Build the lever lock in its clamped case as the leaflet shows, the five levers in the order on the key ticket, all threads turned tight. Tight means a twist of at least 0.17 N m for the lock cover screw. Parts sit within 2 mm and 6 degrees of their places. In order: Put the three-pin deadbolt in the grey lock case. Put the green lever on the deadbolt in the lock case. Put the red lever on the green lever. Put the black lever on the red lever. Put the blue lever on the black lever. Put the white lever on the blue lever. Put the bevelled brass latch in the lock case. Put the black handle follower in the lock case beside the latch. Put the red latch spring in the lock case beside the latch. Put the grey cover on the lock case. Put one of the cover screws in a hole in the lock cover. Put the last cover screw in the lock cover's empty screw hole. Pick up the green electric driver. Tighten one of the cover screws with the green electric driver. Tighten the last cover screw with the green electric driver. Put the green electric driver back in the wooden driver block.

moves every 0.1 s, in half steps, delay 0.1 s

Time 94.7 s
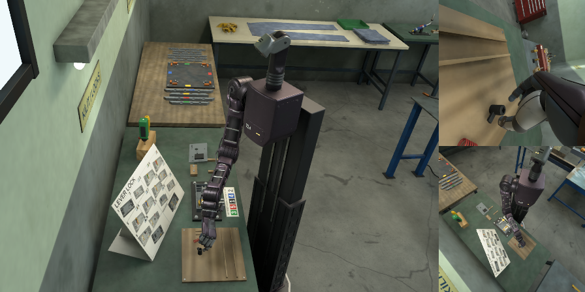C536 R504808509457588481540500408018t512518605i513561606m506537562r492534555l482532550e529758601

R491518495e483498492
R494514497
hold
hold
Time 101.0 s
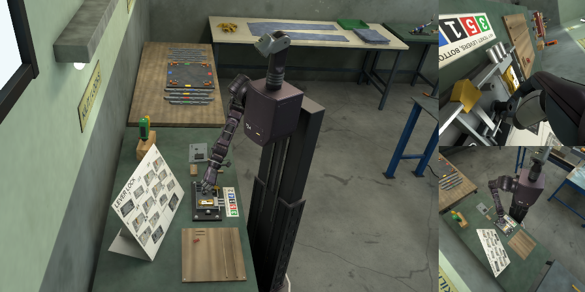C536 R505809594454589497506500400005t513527604i513552605m506538553r492536547l482535543e543734670

hold
hold
Rt502514496
Rt501507498i501493498
Rt500499500i500501500
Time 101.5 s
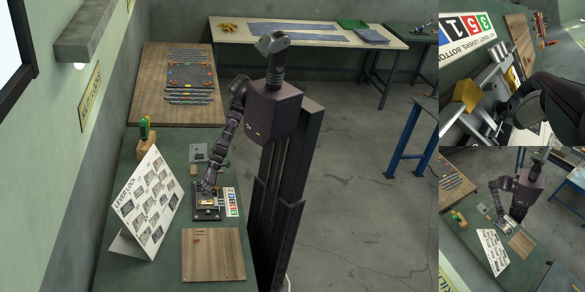C536 R505810594454588497506500400006t513527604i513552605m506538553r492536547l482535543e543734670

Rt500498500i500503500
Rt500496500i500504500
Rt500494500i500505500m500499502r500500501l500499502
Rt500494500m500500505r500499503l500498503
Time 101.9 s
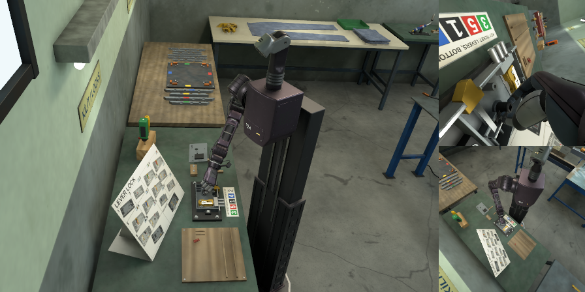C536 R505810594454589497506500400009t513525604i513555605m506538553r492536547l482535543e543734670

Rt500493500m500500505l501498505
Rm500500505r500499505l500500503
R499496499t500496500m500499504l500500503
R499486499r500499504
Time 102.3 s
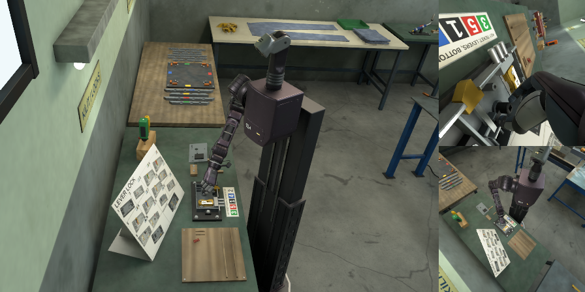C536 R505810594454589497506500400017t513519604i513559605m506537558r492534551l482533547e543734670

R500476497t500500501r500500502l501499502
R500468497t500502500m499500502r500500502
R500472497t500503500
hold
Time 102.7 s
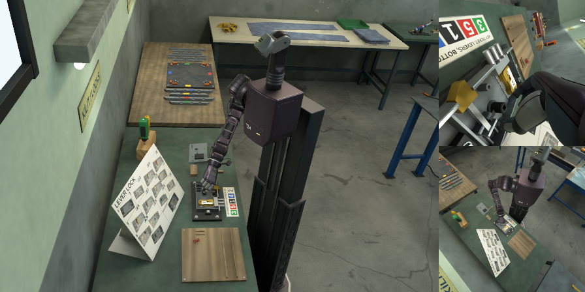C536 R505806594454589497506500400018t513517605i513559605m506536561r492534555l482533550e543733671

hold
R500500497
hold
R498498493499498499500
R497494479490492493500t500505499i500495499m500500499r500500499
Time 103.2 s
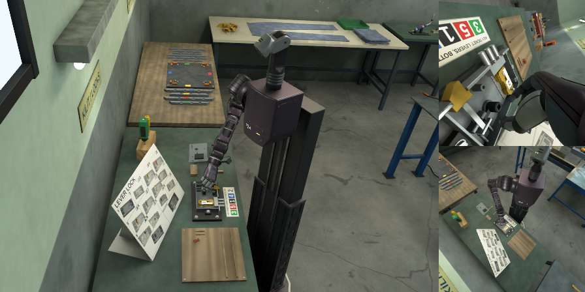C536 R505804594454589497506500400016t513519604i513559605m505536563r492534555l482533550e543732672

R495490458481482488500t500501500i500499500m501500500r499500500
R489486431472472483500t500505499i500495499m500500499
R487484410469466480500t500498500i500501500m500500501r500500501
R486482390474466484500t500504499i500495499m500500499r500500499
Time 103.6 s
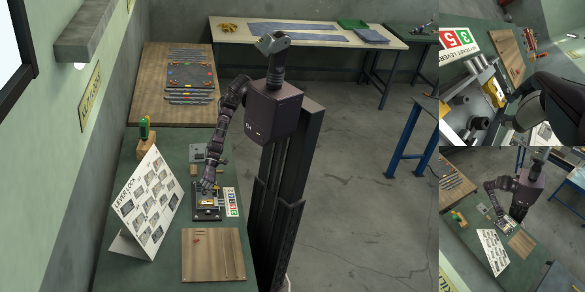C536 R504802585462590479519486403011t513523604i513556605m505536562r491534555l482533550e530732672

R485484376481468488500t500498501i500501501m500500501r501500500
R487488365491470492500t500504499i500496499m500500499r500500499l500500499
R488494360503472494500t500510498i501491498m500500498r500500498l500500498
R488502358514476494500t500499501i500501501m500500501r500500501l500500501
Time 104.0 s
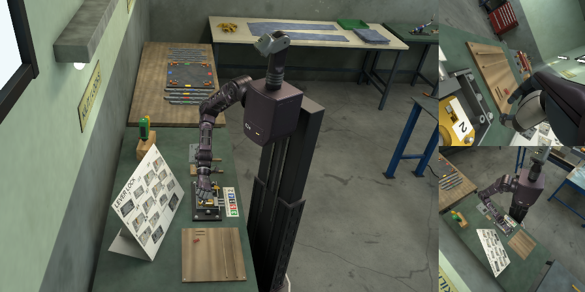C536 R502799561474589463536474410009t513524603i513554604m505536562r492534555l482533549e506736659

R488510360523478489500l500500501
R489522372533480484500i499506501
R490528386540480479500
R489530407540484479500e452482344
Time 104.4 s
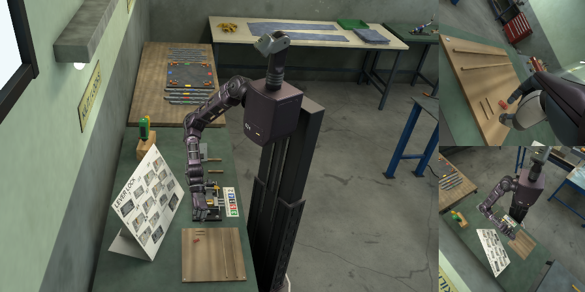C536 R500803537486596476547485413011t513522605i513556605m505536563r492534556l482533550e489740632

R490526427536488481500i500501500
R496522448527492484500
R500514465519494490500
R502506483
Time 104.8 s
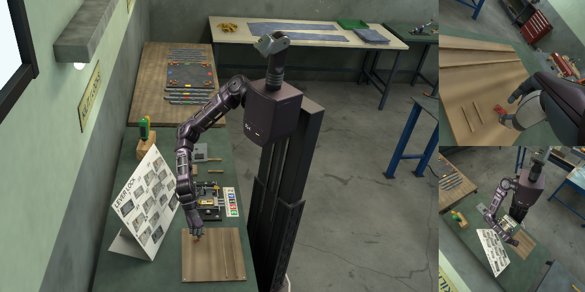C536 R498809524499600498553499415012t513522605i513556605m505536563r492534556l482533550e483737603

hold
R501500499500500500500
hold
hold
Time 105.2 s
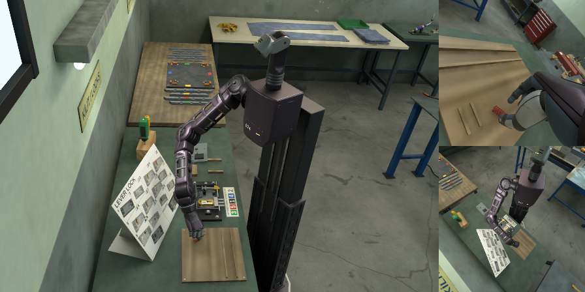C536 R498809523500600500554500416012t513522605i513556605m505536563r492534556l482533550e483737601

hold
hold
hold
R504498501
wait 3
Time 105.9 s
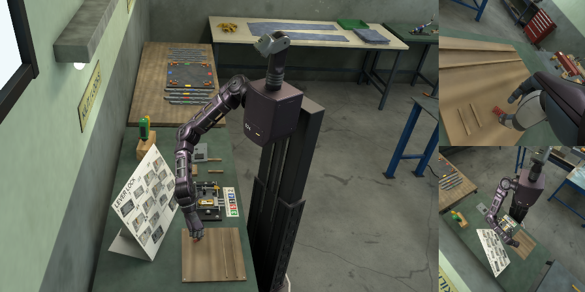C536 R498809523500600500554500416012t513522605i513556605m505536563r492534556l482533550e483737601

R501512499500502500500
R501522499
R501528499
R504526498
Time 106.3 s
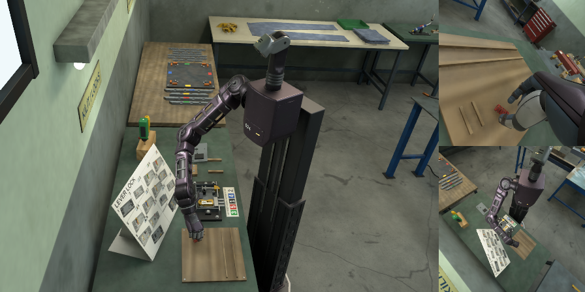C536 R498811523500600500553500415012t513522605i513556605m505536563r492534556l482533550e484738601

R501522499
R501516499
hold
hold
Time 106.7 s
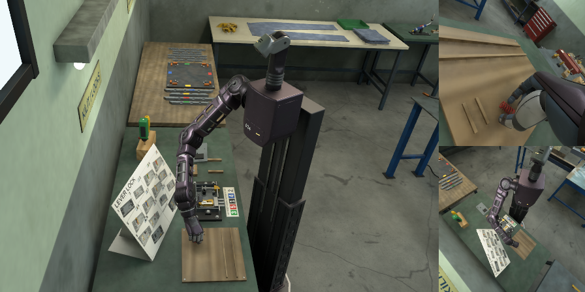C536 R498815523500600500553500415012t513522605i513556605m505536563r492534556l482533550e486739599

hold
Rt500507499i500496500
hold
Rt500506500i500496500
Rt500504500i500495500
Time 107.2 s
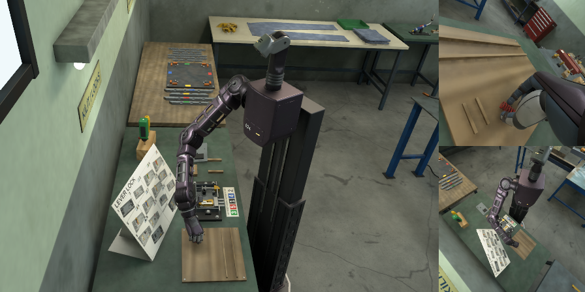C536 R498815523500600500553500415005t513527604i513553605m505536563r492534556l482533550e487739599

Rt500503500
Rt500500499i500498500
Rt500505498i501495498m500500499r500500499l500500499
Rt500508497i501493497m500500497r500500497l501500498
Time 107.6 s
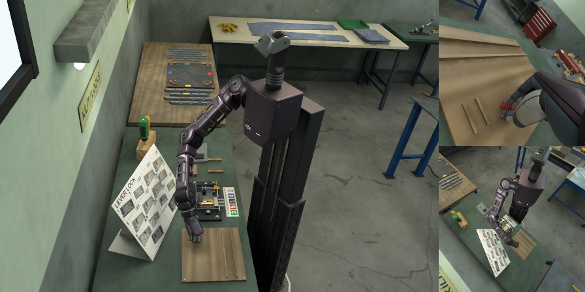C536 R498815523500600500553500415003t513528604i513551606m505536563r492534556l482533550e487739599

Rt501508498
Rm500500497l501500498
Rm500500497r500500498l500500498
R503490500r500500498l500500498
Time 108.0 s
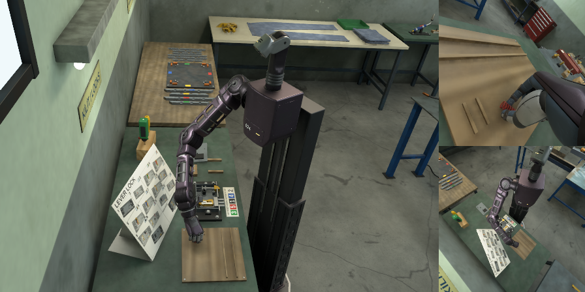C536 R498815523500600500553500415002t513529604i513550605m505536560r492534553l483533548e487739599

R503474503m500500497r500500498l500500498
R501458523500504500500
R500452554500510500500m500500497r500500498l500501499
R500456589500516500500
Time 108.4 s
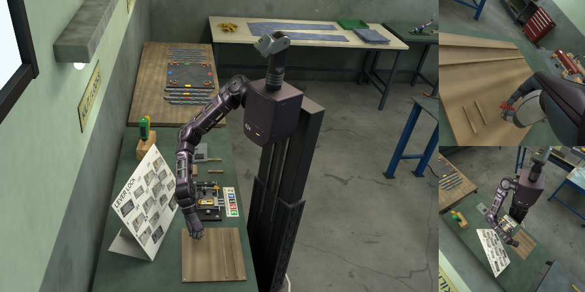C536 R498810525500600500551500414002t513529604i513551605m505537556r492533551l482533546e484738602

R502464609501520499500
R502472620501522499500
R502480620501520499500m500501499r499501499l500501499
R502488620500520500500
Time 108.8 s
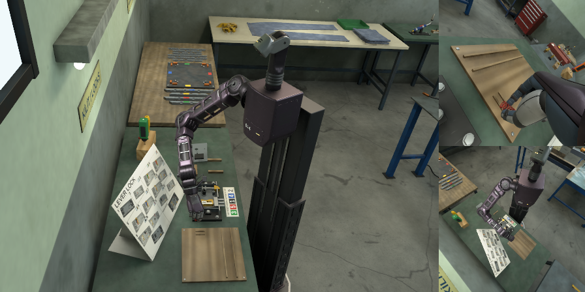C536 R498803546500600500540500408002t513529604i513551605m506537555r492534550l482534545e481734624

R502494620500522500500
R502500623500522500500
R502506623503522500500
R501510622503520500500r500501499
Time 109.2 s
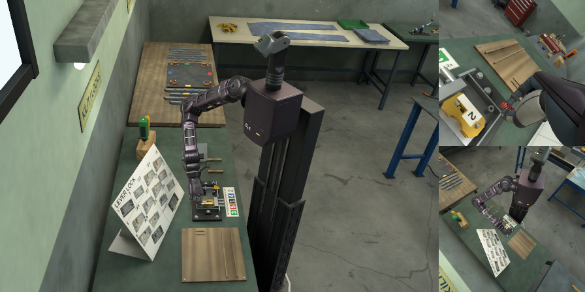C536 R498802570500600500527500404002t513529604i513551605m506538554r491534549l482534544e484728647

R501514616500520500500
R500516608500518500500
R501516595500518500500
R501514576500514500500
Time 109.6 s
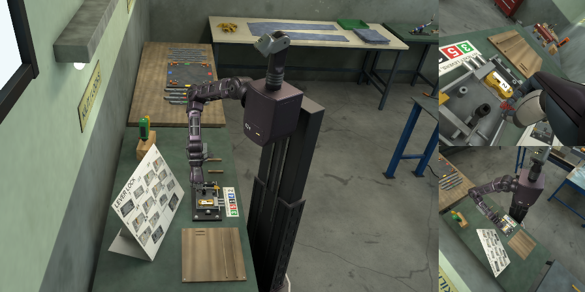C536 R498805591500600500514500401002t513529604i513551605m506538554r491535548l482535544e490719663

R502512555500510500500
R500508533501506501500
R501504514
R500500503
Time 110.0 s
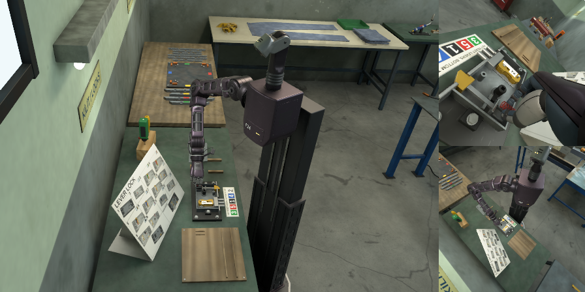C536 R498807602500600500508500400002t513529604i513551605m506538554r491535548l482535544e494714669

hold
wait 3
R501500496
hold
hold
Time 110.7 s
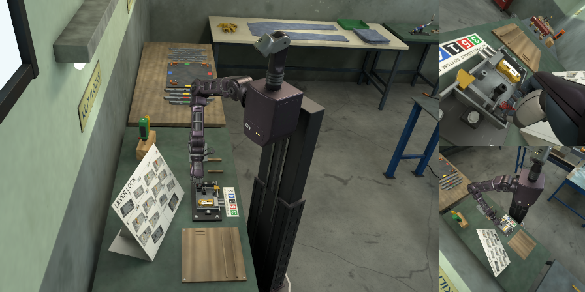C536 R498807602500600500507500400002t513529604i513551605m506538554r491535548l482535544e494714669

hold
R501502499
R501504499
R503508497
R503510497
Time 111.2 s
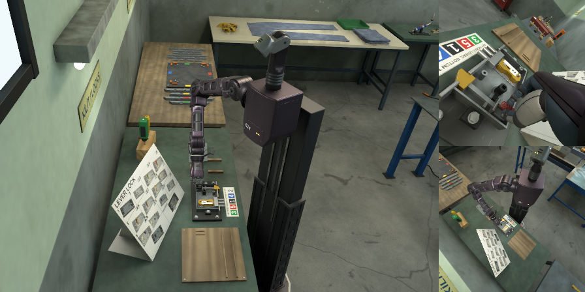C536 R498807602500600500507500400002t513529604i513551605m506538554r491535548l482535544e494715669

R501512499
R499512499
R500514497
R500514497
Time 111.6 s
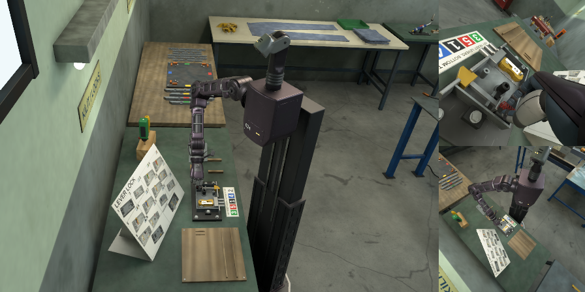C536 R498810602500600500507500400002t513529604i513551605m506538554r491535548l482535544e494717668

R501512499
R501506499
hold
hold
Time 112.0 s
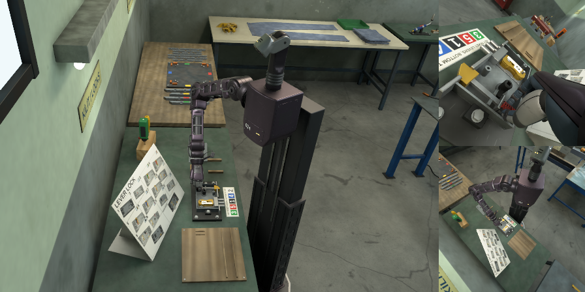C536 R498812601500600500507500400002t513530604i513551605m506538554r491535548l482535544e495718667

Rt501504499i501495499
Rt500501500i500499500
R501496499t500498500i500501500
R501486499i500501500
R501474499
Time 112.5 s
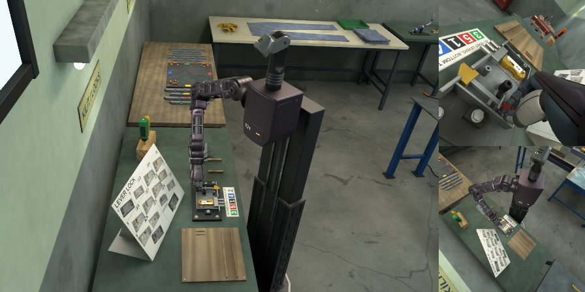C536 R498811601500600500507500400003t513529604i513552605m506538554r491535548l482535544e495718668

R501464499
R501462499
R501474499
hold
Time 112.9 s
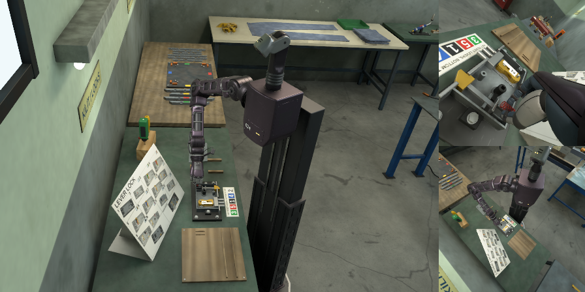C536 R498806602500600500507500400005t513528604i513553605m506538554r491535548l482535544e494714670

Rt500499500m500500502r500500501l500500501
Rt500498500m500501503r500499504l500498502
Rm500499505r500499503l501498503
Ri500501500m500499504
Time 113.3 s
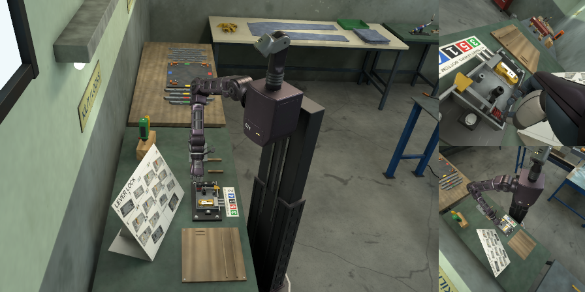C536 R498804602500600500507500400006t513527604i513553605m506538555r492535549l482534545e494713670

Rt500495501i500507501m499499506
Rt500484502i501517502m499503521r500500501l500500501
Rt500473501i503528500m498521539r500500502l500500501
Rt500471499i506528498m500548540l500500502
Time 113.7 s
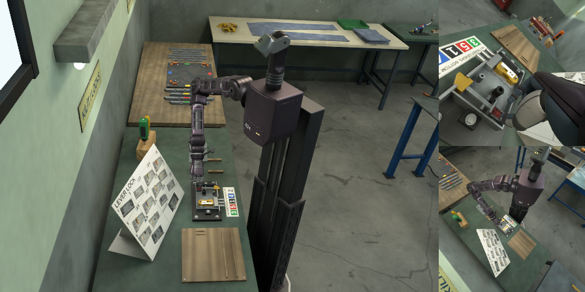C536 R498804602500600500507500400015t513521605i513560607m505536566r492534552l482533547e494713670

Rt500478497i505519497m500547525r500500502
Ri504509498m502530506r500500502
Rm501514499l500500501
hold
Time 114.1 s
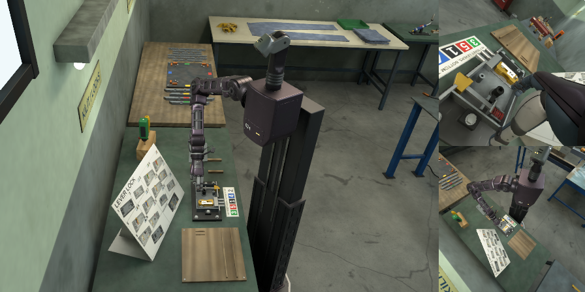C536 R498804602500600500507500400081t512492604i519588605m505583606r492534554l482532549e494713670

Rm500504500r500500501
R501498499t500503501i500498501m500497500
R508494515500502500500t500517501i500488501m500487500
R516490539
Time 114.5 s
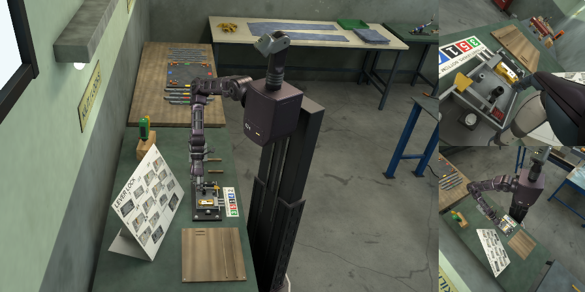C536 R498804602500600500507500400081t512490603i520589604m505589605r492534555l482532550e494713670

R522486571500502497500t500513500i500489500m500487500
R522482598500502494500i500497500m500495501
R511482620t500502500i500496500m500495500
R498484630500502494500i500496500
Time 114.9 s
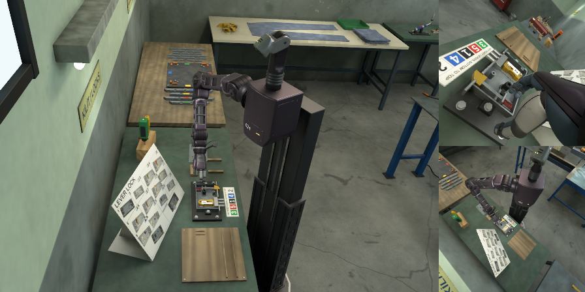C536 R501802613501600500506500400055t512507604i520575606m505574605r492534555l482532550e497705675

R489488635501500493500
R485492637501502493500t500503500i500501500
R497496635503502494500t500500501i500499500
R516502632503502494500t500499500
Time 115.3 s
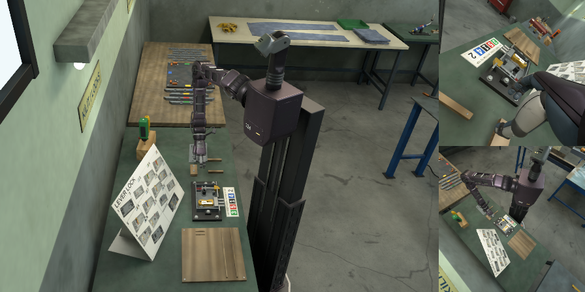C536 R500800639506600500505499400051t513508604i520572606m505571605r492534555l482532550e494692677

R527512626501502493500t500499500i500498500
R524522613501502490500
R499532582
R466538547503502494500
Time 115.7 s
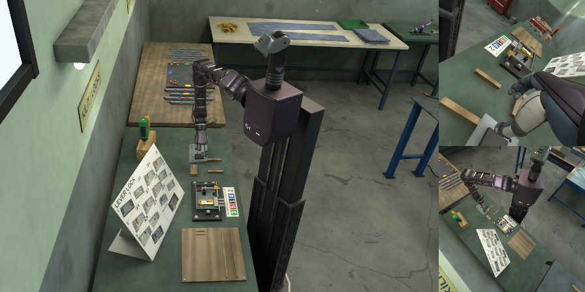C536 R503801663510599500504499400051t512508605i520571606m505571605r492534555l482532550e497693679

R449536518501502496500
R454526507
R470516503
R487506499503500500500
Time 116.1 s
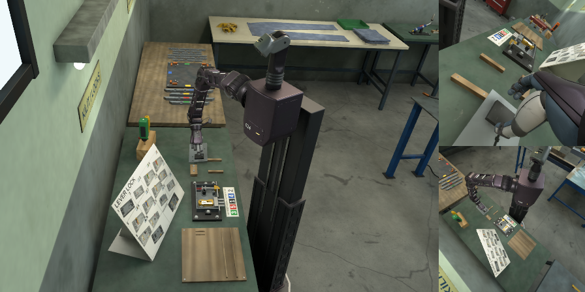C536 R496808670514599500503499400051t512508605i520571606m505571605r492534555l482532550e502703679

hold
R500498497
hold
R500502497
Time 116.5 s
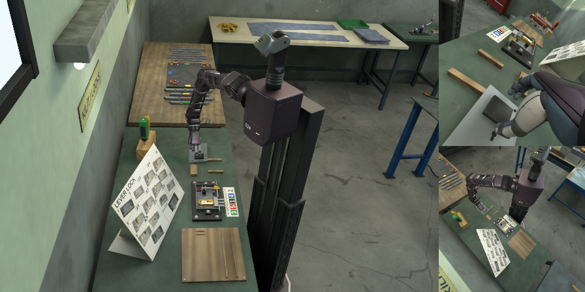C536 R495809671514599501503500400051t512508605i520571606m505571605r492534555l482532550e501704679

R500512494
R500520494
R501524496
R503522497
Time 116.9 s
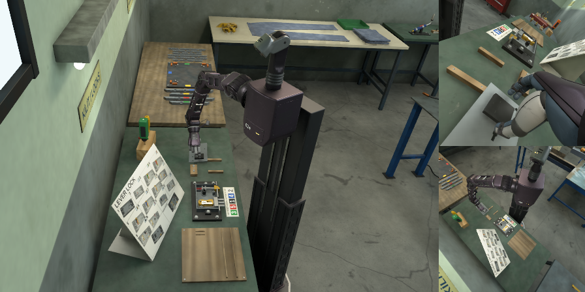C536 R495811670514599500503500400051t512508605i520571606m505571605r492534555l482532550e502706678

R504518498
R501512499
hold
hold
